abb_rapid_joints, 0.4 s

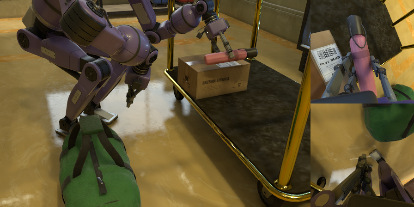R joints 103 69 -97 125 -99 60 -42, 368 -115 310, -42 9 -90, -79 -52 31, 0. L joints 46 32 19 123 32 -88 51, 660 285 425, 57 -13 -81, 49 -73 47, 50. Torso joints 5. Camera 1001 -1029 878, -43 77 -47, 88 48 -1
T_ROB_R: MoveAbsJ [102.7,69.4,-97.4,125.2,-99.4,60.3,-42.0], vmax, fine, tool0;
T_ROB_R: g_MoveTo 0.0;
T_ROB_L: MoveAbsJ [45.7,31.6,19.2,122.6,32.1,-88.2,51.4], vmax, fine, tool0;
T_ROB_L: g_MoveTo 50.0;
Set_torso [5.1];

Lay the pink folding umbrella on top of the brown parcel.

T_ROB_R: MoveAbsJ [102.7,69.4,-97.5,125.2,-99.5,60.4,-41.9], vmax, fine, tool0;
T_ROB_R: g_MoveTo 0.3;
T_ROB_L: MoveAbsJ [37.8,37.1,22.2,129.5,34.8,-97.6,50.3], vmax, fine, tool0;
T_ROB_L: g_MoveTo 36.2;
